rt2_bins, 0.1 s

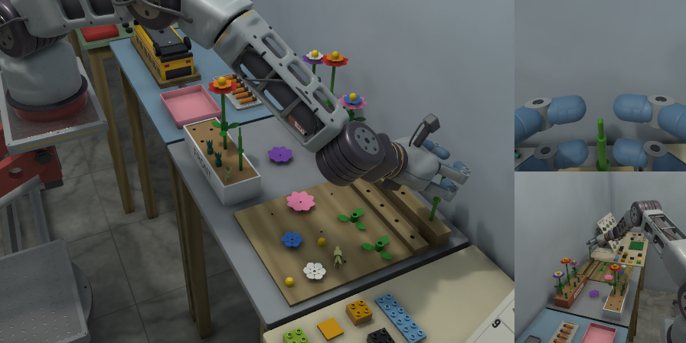R 888 -622 160, 90 1 -44, 0 -100 -1, 18, tips 18 -17 131, 18 17 130, -18 17 131, -18 -17 131. Base. Camera 282 -1105 734, 33 69 -64, 90 -43 0

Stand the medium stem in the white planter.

0 130 128 127 128 128 128 220 128 128 128 128 128 128 128 128 128 128 128 128 128 128 128
